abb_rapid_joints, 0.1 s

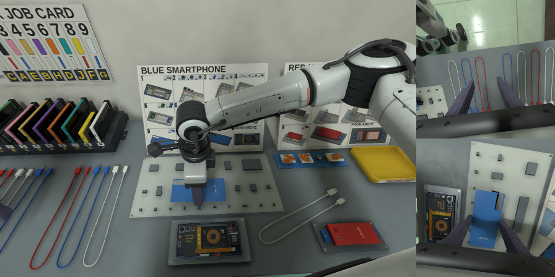R joints 92 22 -108 103 -93 73 4, 411 -62 40, 1 0 -100, 97 -23 1, 73. L joints 118 73 -114 113 98 -89 26, 397 364 166, 0 0 -100, 20 98 0, 60. Torso joints 362. Base. Camera 147 -21 529, 66 -18 -73, -26 -97 0
T_ROB_R: MoveAbsJ [91.6,22.3,-107.6,103.1,-93.0,73.3,4.3], vmax, fine, tool0;
T_ROB_R: g_MoveTo 72.6;
T_ROB_L: MoveAbsJ [117.8,73.4,-114.5,112.8,98.1,-89.2,26.3], vmax, fine, tool0;
T_ROB_L: g_MoveTo 59.5;
Set_torso [362.4];
Set_base [0.0,0.0,0.0];

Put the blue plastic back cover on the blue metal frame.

T_ROB_R: MoveAbsJ [91.8,23.2,-108.2,113.0,-95.4,73.7,13.4], vmax, fine, tool0;
T_ROB_R: g_MoveTo 70.0;
T_ROB_L: MoveAbsJ [117.8,73.3,-114.5,112.9,98.1,-89.2,26.4], vmax, fine, tool0;
